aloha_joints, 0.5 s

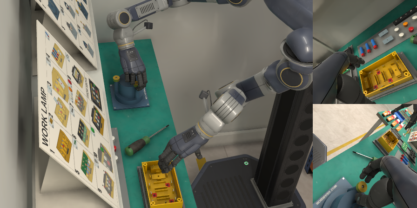R joints 51 63 -81 81 98 -84 -76, 454 -173 884, 0 0 -100, -20 98 0, 30, tips 15 24 125, 24 70 125, 7 69 126, -10 40 66, -21 39 60. L joints -49 39 76 125 -18 -100 -44, 425 247 939, 0 0 -100, -100 0 0, 96, tips 15 12 123, 21 -106 124, 4 -106 125, -13 -107 122, -28 -104 102. Torso joints 581. Base. Camera 794 1168 2146, -21 -68 -70, -96 27 3
[-0.859, 0.685, 1.334, 2.181, -0.309, -1.744, -0.764, 1.00, 0.015, 0.012, 0.123, 0.021, -0.106, 0.124, 0.004, -0.106, 0.125, -0.013, -0.107, 0.122, -0.028, -0.104, 0.102, 0.898, 1.104, -1.420, 1.416, 1.711, -1.463, -1.324, 0.31, 0.015, 0.024, 0.125, 0.024, 0.070, 0.125, 0.007, 0.069, 0.126, -0.010, 0.040, 0.066, -0.021, 0.039, 0.060, 0.581, 0.000, 0.000, 0.000]

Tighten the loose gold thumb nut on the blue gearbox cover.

[-0.858, 0.685, 1.334, 2.180, -0.309, -1.744, -0.764, 1.00, 0.015, 0.012, 0.123, 0.021, -0.106, 0.124, 0.004, -0.106, 0.125, -0.013, -0.107, 0.122, -0.028, -0.104, 0.102, 0.919, 1.092, -1.422, 1.439, 1.693, -1.439, -1.275, 0.18, 0.015, 0.032, 0.124, 0.024, 0.064, 0.125, 0.007, 0.063, 0.126, -0.010, 0.040, 0.066, -0.021, 0.039, 0.060, 0.581, 0.000, 0.000, 0.000]
